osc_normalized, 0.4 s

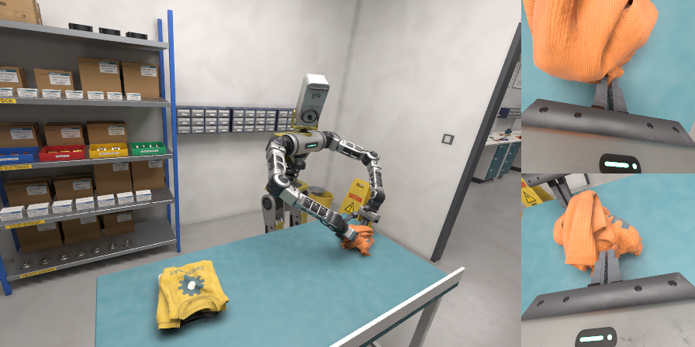R 496 -85 872, 16 75 -64, 98 -21 0, 2. L 447 115 818, -7 -33 -94, -98 20 0, 5. Base. Camera 960 -1166 1555, -69 64 -34, 66 75 8

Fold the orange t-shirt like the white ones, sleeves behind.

[0.000, 0.000, 0.000, 0.000, 0.000, 0.000, 1.00, 0.008, -0.005, -0.004, -0.004, -0.001, -0.001, 1.00, 0.000, 0.000, 0.000]
